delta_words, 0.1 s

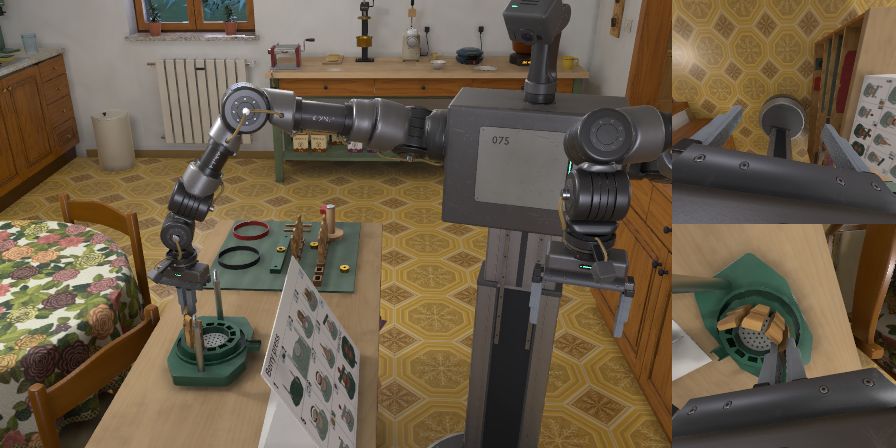R -362 813 1280, 0 100 0, -95 0 31, 8. L 358 553 823, 0 100 0, -94 0 33, 110. Base. Camera 932, -1 42 91, 100 2 0

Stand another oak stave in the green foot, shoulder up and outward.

R down 3 tipaway 0 open 15 L right 0
